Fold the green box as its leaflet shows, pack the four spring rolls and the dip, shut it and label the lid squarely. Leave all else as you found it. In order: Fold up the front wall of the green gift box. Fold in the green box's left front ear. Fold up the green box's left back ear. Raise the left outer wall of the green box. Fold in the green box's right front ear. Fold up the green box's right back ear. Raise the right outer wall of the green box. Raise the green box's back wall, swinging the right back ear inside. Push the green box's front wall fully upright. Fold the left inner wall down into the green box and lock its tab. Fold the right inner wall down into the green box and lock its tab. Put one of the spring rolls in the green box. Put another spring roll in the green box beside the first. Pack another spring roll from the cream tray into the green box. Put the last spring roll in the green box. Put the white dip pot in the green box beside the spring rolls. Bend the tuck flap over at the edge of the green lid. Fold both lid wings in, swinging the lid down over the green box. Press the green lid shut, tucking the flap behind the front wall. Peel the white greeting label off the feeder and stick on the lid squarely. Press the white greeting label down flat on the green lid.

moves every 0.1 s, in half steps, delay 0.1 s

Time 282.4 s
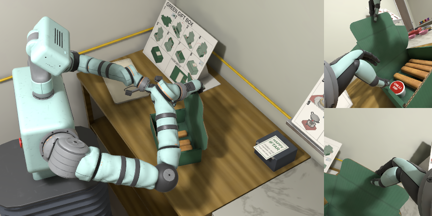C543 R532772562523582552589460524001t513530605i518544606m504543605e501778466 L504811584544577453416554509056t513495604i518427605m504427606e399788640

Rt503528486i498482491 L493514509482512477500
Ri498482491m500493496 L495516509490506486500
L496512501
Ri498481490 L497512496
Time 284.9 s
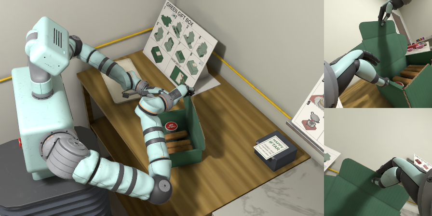C543 R525773560553560559565426517000t514533604i517544605m503541604e496788460 L502815586549565442424565508052t513491604i518427605m504427606e403778644

R499522496510500464500 L501512496500500500500t491518496
R504530497508500464500 Lt492515497
R504540497509500466500t500524488i499480489 Lt493514497
R499548496509500466500
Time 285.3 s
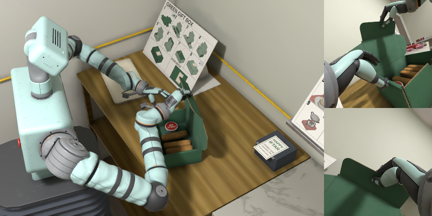C543 R524776560567540563543410511000t514535603i517545605m503543605e494791456 L502815586549565442424565508052t513491602i518427605m504427606e404777644

R495554495509500468500t500522489i499479489m501490494e481528493
R491556495507500470500e481524497
R491556493507500470500i499482490e480526501
R491554493509500468500e479524506
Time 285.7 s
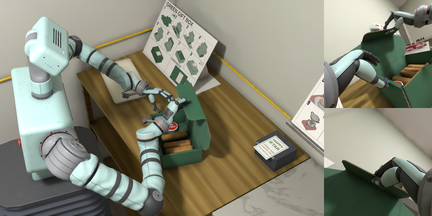C543 R522786559574518565519402505000t512532604i517542604m504545605e489797455 L502816586549565442424565508052t513491601i518427605m504427606e403777644

R493546495506500475500t502525487i499484491
R497530496
Rt504523488
hold
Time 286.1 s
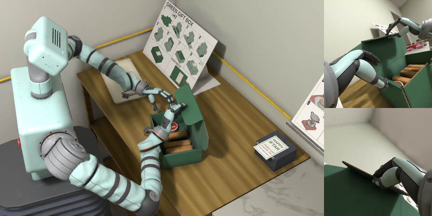C543 R520790559576505565506400501000t511534603i518544605m504549606e487799457 L502816586549565442424565508052t512491601i518427605m504427606e404777644

hold
R503502495494500515500t502512496i499491496m500492497 Lt494515499
R501490492492500526500t499500500i500499500m500499500
R498480490491500530500t500499500i500501500m500501500
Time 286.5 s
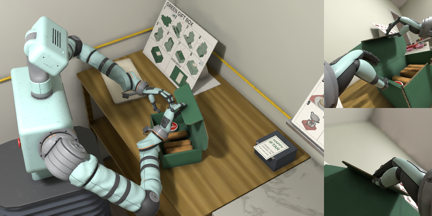C543 R520789559575512565513401503001t511533604i517545605m504549606e487799455 L502816586549565442424565508052t513491601i518427605m504427606e404777644

R494474491491500530500t500499500i500501500m500502500
R497468494493500530500t500498500i500501499m500503500
R500464498493500530500t500497500i500501499m500503500e512488500
R498464498494500525500t501491500i500510499m500507499e513486504
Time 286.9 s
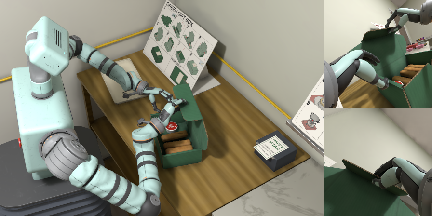C543 R519783558570532564534406509006t511531604i518548605m504552606e489798454 L503816586549565442424565508052t513492602i518427605m504427606e403777644

R491466497495500519500t501485501i500518499m500512499
R468462491495500517500t501481501i500522499m500515499
R450456480497500519500t501480501i500519500m500517500 L499504496
R470460450506500523500t501487500i500511501e490508477 L501484506494498503500
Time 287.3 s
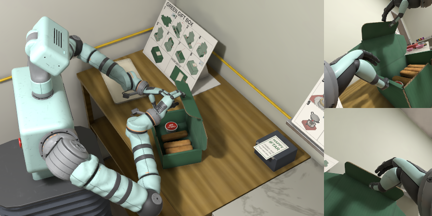C543 R513775556564544563548413512042t512513605i518569605m504567605e488798455 L503816586549565442424564508053t513492602i518427605m504427606e403777645

R500468423513500528500e490500441 L502464522489494506500
R516478412517500530500e484498426 L500464538483490509500t500502501
R518488414519500529500e479496420 L495478554478486514500t504493503
R520502422519500529500t500499500e473494419 L492488560476486516500t505491504
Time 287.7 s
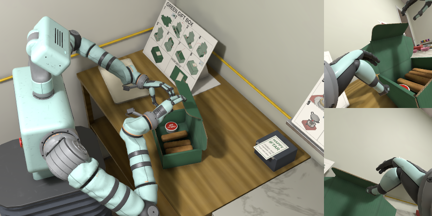C543 R515771537552550570568427502055t512506604i518574606m504573605e485798440 L502810597548561437418557492061t510501603i518427605m504427606e401770647

R523516429519500531500e467492422 L492490560476486516500t504493502
R525526433519502531500e463490423 L499488555476486516500t502496501
R526530435519502529500e461486425 L507486545476486516500
R526530435519500529500 L514484534476486516500
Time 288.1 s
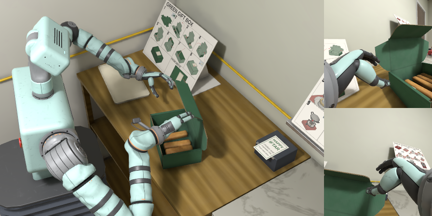C543 R520777523540550577583445493056t512505604i518574606m504574605e477795423 L503807608548555431414543474056t512495604i518427605m504427606e400761649

R528532435517500532500 L518482525476486516500
R528532439517500532500 L522480521476484516500
R532532448519500529500e470472452 L525478516476484516500
R538532461519500529500 L525478514476486516500
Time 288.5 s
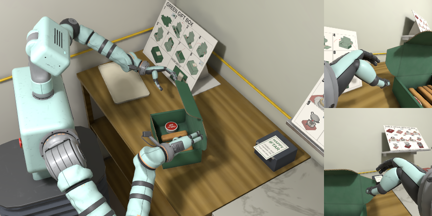C543 R526783512529547583593465488056t512505604i518574606m504574605e469789410 L508804612549548428413528460056t512495605i518427605m504427606e402759649

R544534474517500530500 L527478514476486516500
R548536484517502530500 L527478514476486516500
R554536493517502530500 L529478514476486514500
R558538507515500528500 L538480508480488513500
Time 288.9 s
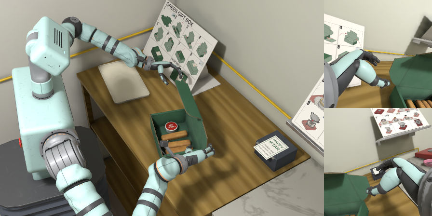C543 R536791508519541589598489484056t512505604i518574606m504574605e470787409 L514799615551541424415509447056t512495605i518427605m504427606e405757649

R555536515512500522500 L543482503484490511500e527528492
R534520511506500511500 L528488499491494506500e515534491
R511504502 L508496501
R498496500500500500500
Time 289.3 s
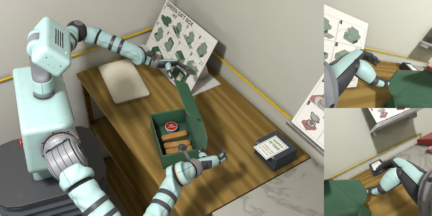C543 R545797510515537592599500484056t512505604i518574606m504574605e474787412 L521797615553537424418500443056t512495605i518427605m504427606e409761648

L496496499500500500500
Le502506498
R498498498 Le500510498
Le498512498
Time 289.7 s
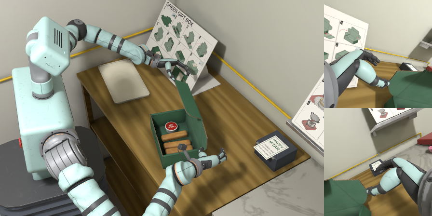C543 R544797510514537592599500484056t512505604i518574606m504574605e474787412 L520797616553537424418500443056t512495605i518427605m504427606e409760648

Le498512498
R496498501 Le498512498
R494498503 Le498512498
Le498512498
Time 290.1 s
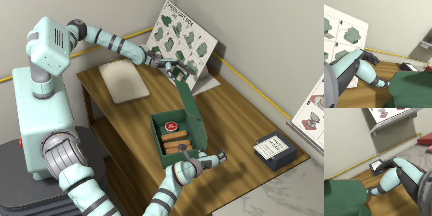C543 R544797511515537592599500484056t512505604i518574606m504574605e474787412 L520797616553537424418500443056t512495605i518427605m504427606e409760648

Le498512498
Le498512498
Le498512498
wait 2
R492498511t500505500i500497500m500495500 L496498476t500496500i500504500m500505500
R486498525500502500500i500496500 L494498466500498500500
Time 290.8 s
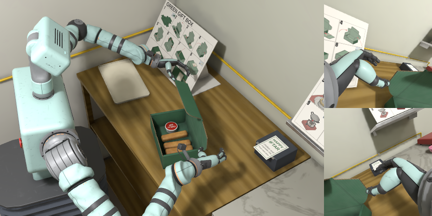C543 R543797513515538592599500484052t512507604i518573606m504572606e474788413 L520798612552538424418500443053t512494605i518428605m504429606e408766647

R485496533t500505500m500495500 L494498475500494500500t500495500i500505500m500505500
R488496536t500505500i500496500m500495500 L501496467t500496500i500505500m500505500
R488498540t500504500i500496500m500495500 L506496463t500496500i500505500m500505500
R490498540t500504500i500496500m500495500 L508496460t500496500i500505500m500506500
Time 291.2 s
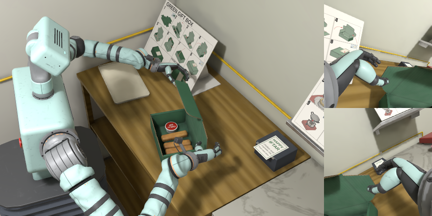C543 R541797520515537591599500483043t513512605i518568606m504566606e476794420 L521797607554538425419500442043t512490605i518433605m504434606e406780643

R492498528t500504500i500495500m500494500 L505496471t500496500i500505500m500506500
R494496511t500504500i500495500m500494500 Lt500496500i500505500m500506500
Rt500504500i500494500m500494500 L497498496500498500500t500496500i500506500m500506500
Rt500504500i500494500m500494500 Lt500496500i500506500m500506500
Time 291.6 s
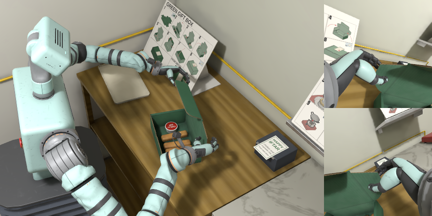C543 R540797524515538591599500483032t513516605i518563606m504559606e477796423 L522797603554538425419500441032t512485605i518440605m504441606e407784641

Rt500504500i500494500m500494500 Lt500495500i500506500m500506500
Rt500504500i500494500m500494500 Lt500495500i500506500m500506500
Rt500504500i500494500m500494500 Lt500495500i500506500m500506500
Rt500505500i500494500m500494500 L498496498t500495500i500506500m500506500
